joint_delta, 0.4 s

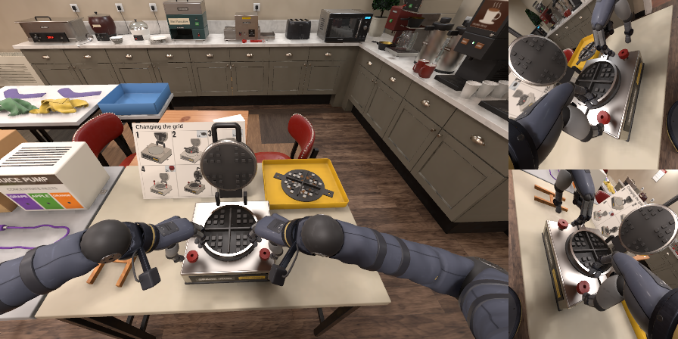R joints 37 42 -63 135 32 -73 35, 382 -50 933, 3 4 -100, 73 68 5, 40, tips 15 19 124, 24 75 125, 6 75 126, -10 40 66, -22 39 60. L joints 33 63 -55 135 49 -55 20, 389 151 932, 3 -3 -100, -68 73 -4, 40, tips 15 -19 124, 24 -74 125, 6 -75 125, -10 -41 66, -21 -39 60. Torso joints 748. Base. Camera 132 -5 1464, 72 -5 -69, -6 -100 0

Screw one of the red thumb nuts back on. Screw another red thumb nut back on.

R470502483478462531493496t500504500i500497500m500495499r500500500l500500500 L467494486481461531497496t500496501i500503501m500505500l500500500 B500500500
